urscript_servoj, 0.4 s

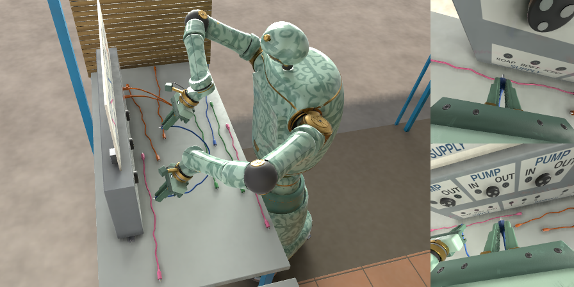R joints 131 11 -109 107 -130 87 -106, 526 1 236, 64 0 -77, 0 -100 0, 12. L joints 115 39 -126 109 -149 62 -106, 593 199 84, 63 0 -77, 0 -100 0, 12. Torso joints 295. Base. Camera 638 1000 1157, -20 -67 -71, -97 26 3
servoj([2.2779, 0.1866, -1.9082, 1.8633, -2.2640, 1.5130, -1.8460]) # right
rq_move(228) # right
servoj([2.0106, 0.6795, -2.1989, 1.9103, -2.5929, 1.0873, -1.8482]) # left
rq_move(228) # left
set_torso([0.295])
set_base([0.000, 0.000, 0.0000])

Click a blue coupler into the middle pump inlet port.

servoj([2.2774, 0.1869, -1.9080, 1.8594, -2.2621, 1.5115, -1.8498]) # right
rq_move(255) # right
servoj([1.9991, 0.6621, -2.1907, 1.8591, -2.5634, 1.0624, -1.8710]) # left
rq_move(255) # left
set_base([0.000, 0.000, -0.0003])
